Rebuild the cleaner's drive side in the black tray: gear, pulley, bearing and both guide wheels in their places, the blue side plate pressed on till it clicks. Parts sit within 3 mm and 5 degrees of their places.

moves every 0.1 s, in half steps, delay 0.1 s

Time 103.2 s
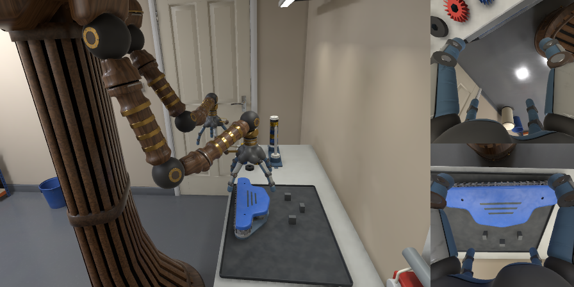C522 R533651516501600500579499562196t500372668i626498669m499627668r372501667e455603449 L489659665500600500517500401196t500610679i610500679m500390679r390500679e457593565

R499486497t500500499i502501499
R499496497i501501499
hold
Rm501500500
hold
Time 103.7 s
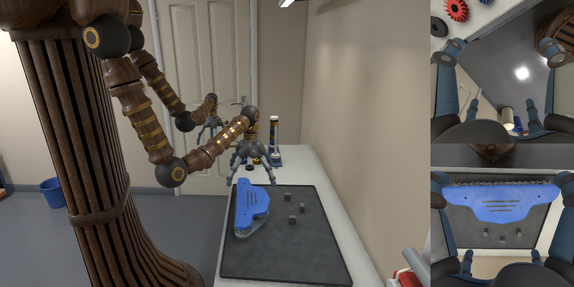C522 R533646516500600500578500562196t500370665i630500666m499630666r370501666e457602449 L489659665500600500517500401196t500610679i610500679m500390679r390500679e457593565

hold
hold
hold
hold
hold
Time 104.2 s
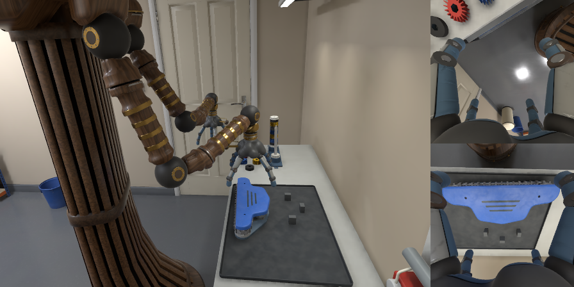C522 R533646516500600500578500562196t500370665i630500666m500630666r370501666e457602449 L489659665500600500517500401196t500610679i610500679m500390679r390500679e457593565

hold
